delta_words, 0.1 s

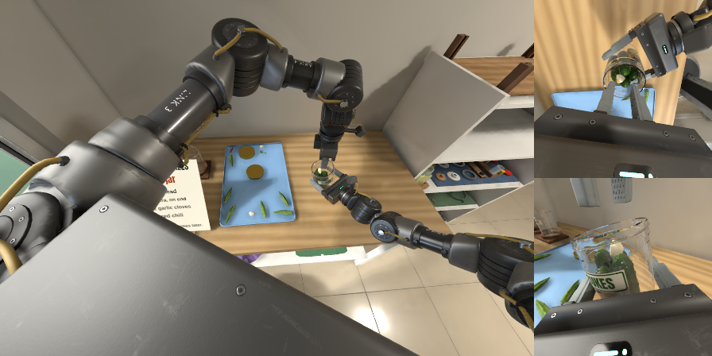R 220 577 442, -52 18 84, 79 -27 55, 83. L 205 480 428, 11 99 5, -22 7 -97, 27. Base. Head 26 53. Camera 718, 0 80 59, 100 0 0

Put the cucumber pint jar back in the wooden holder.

R left 13 down 1 near 2 tipnear 2 cw 2 tipleft 11 close 13 L right 1 up 2 near 1 tipnear 3 ccw 6 tipleft 6 open 40 B500500500 E500500
